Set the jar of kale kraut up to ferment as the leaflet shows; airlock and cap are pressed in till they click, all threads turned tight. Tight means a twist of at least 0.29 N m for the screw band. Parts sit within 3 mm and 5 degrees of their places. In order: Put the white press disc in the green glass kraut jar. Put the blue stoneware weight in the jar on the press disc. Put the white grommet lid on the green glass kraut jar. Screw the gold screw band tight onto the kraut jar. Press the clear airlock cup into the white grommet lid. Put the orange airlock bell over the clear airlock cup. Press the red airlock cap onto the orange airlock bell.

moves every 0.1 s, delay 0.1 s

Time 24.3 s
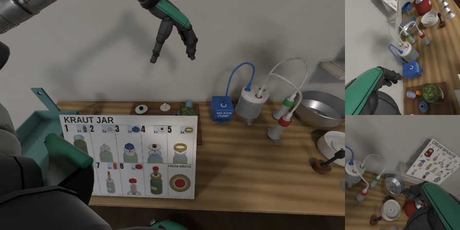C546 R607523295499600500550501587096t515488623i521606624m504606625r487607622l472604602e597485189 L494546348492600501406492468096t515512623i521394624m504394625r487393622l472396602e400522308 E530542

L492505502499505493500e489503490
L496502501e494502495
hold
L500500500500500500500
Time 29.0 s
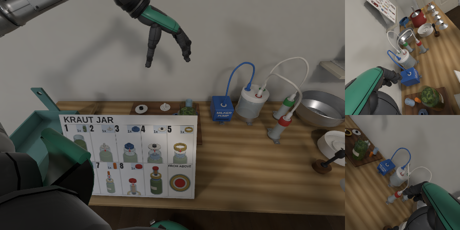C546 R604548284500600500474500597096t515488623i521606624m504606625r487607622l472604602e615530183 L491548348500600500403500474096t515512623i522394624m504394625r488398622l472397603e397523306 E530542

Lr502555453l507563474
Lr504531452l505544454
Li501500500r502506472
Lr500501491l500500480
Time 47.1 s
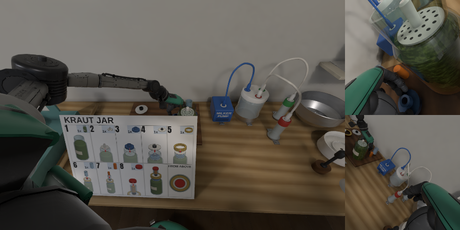C546 R604549284500600500474500597096t515488623i521606624m504606625r487607622l472604602e615530183 L498633375501600500406501466034t515478624i523429626m506429625r490460566l479461560e419544320 E530542

L500499499
hold
hold
hold
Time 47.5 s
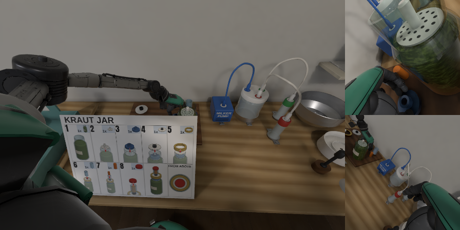C546 R604549284500600500474500597096t515488623i521606624m504606625r487607622l472604602e615530183 L498632375500600500406500466034t515478624i523429626m506429625r490460566l479461560e419544320 E530542

L499500500
hold
Lt500496501i500506500m500505500
L500500500
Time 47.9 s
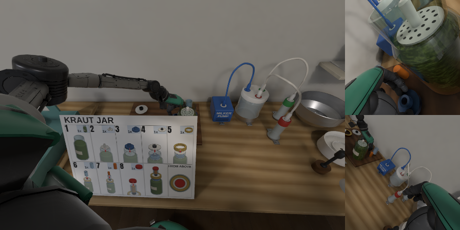C546 R604549284500600500474500597096t515488623i521606624m504606625r487607622l472604602e615530183 L498632375501600500406501466034t515478624i523429626m506429625r490460566l479461560e419544320 E530542

Lt500496500i500502499m500505500
Lt500494500i500500499m500505500
Lt500494500m500505500
Lt500494500m500505500
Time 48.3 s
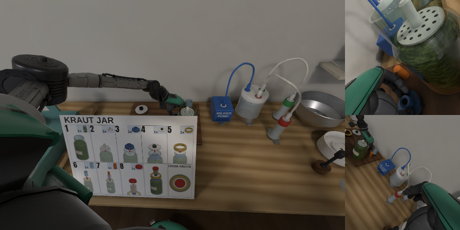C546 R604549284500600500474500597096t515488623i521606624m504606625r487607622l472604602e615530183 L497632375500600500406500466025t515474625i524432625m506436625r490460566l479461560e419544320 E530542

Lt500499499m500505500
Lm500505500
Lt501490498i500503500m500503499l500500499
Lt501482496i499506499m500504497r500500497l500500498
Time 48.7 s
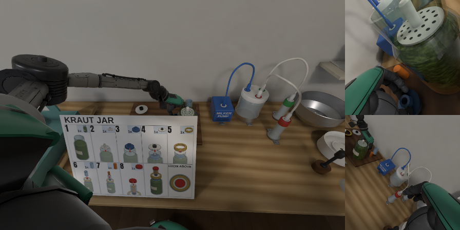C546 R604549284500600500474500597096t515488623i521606624m504606625r487607622l472604602e615530183 L498632375500600500406500466022t515474625i524431625m506440626r490460566l479461560e419544320 E530542

Lt502475493i499509498m499507496l501500497
Lt501479493m499510495r500500497
Lt500483494m499512495r500500497l501499497
Lt500484495i499506498r500500497
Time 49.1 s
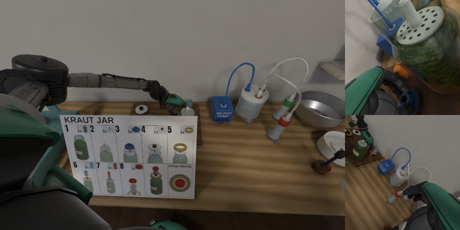C546 R604549284500600500474500597096t515488623i521606624m504606625r487607622l472604602e615530183 L498632375500600500406500466015t516467624i523435625m506438626r490460563l479461557e419544320 E530542

Lr500500497l500500498
Lr500500497l500500498
L500500500
L500498500t499486495i500504499m500509496r500499497l500499498
L500493500t499488496i500503499m500508497l500499498
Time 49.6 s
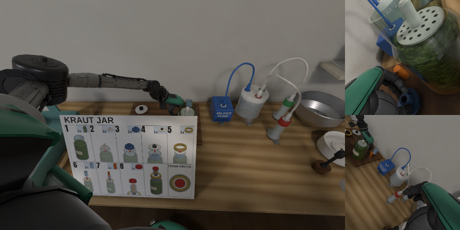C546 R604549284500600500474500597096t515488623i521606624m504606625r487607622l472604602e615530183 L498632375500600500406500466015t516468624i523436624m505438625r490460559l479460553e419544320 E530542

L500485500t499489497
L501476500t499490497i500502499m501507497r499499499l500499499
L500467500t499491497
L500458500i500501500m500507497r500498499l500499499
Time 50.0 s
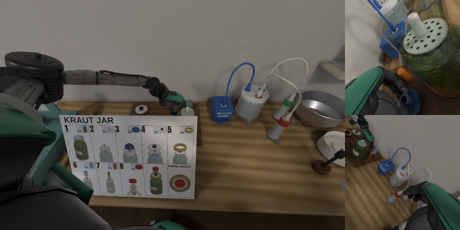C546 R604549284500600500474500597096t515488623i521606624m504606625r487607622l472604602e615530183 L498625375500600500406500466016t516468624i524435624m506438626r490459557l478459551e416540319 E530542

L501451500t498491498e488480495
L502446498r500498499e489479495
L503444495t499492498e489481494
L505444490e490484494
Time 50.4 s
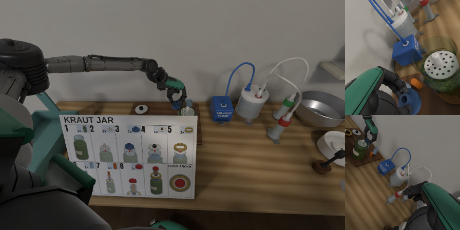C546 R604548284500600500474500597096t515488623i521606624m504606625r487607622l472604602e615530183 L498604374500600501406501466017t515469625i524435625m506438626r490457556l478458551e411532317 E530542

L508448483e493485495
L513454474m500508497
L517462465
L519475459
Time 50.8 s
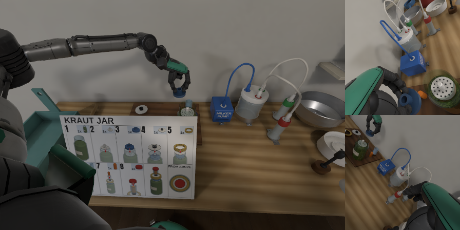C546 R604549284500600500474500597096t515488623i521606624m504606625r487607622l472604602e615530183 L502584366500600501406501466017t515469624i524435625m506438626r490457556l478458551e407527315 E530542

L518489463
L513507474
L506518487
L502520495
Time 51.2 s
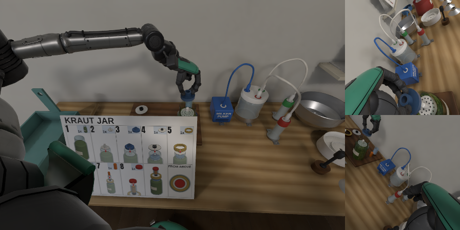C546 R604549284500600500474500597096t515488623i521606624m504606625r487607622l472604602e615530183 L508583353500600501406500466017t515469624i524435625m506438626r490457556l478458551e407527315 E530542

L500513499
L500506499
hold
L500499500
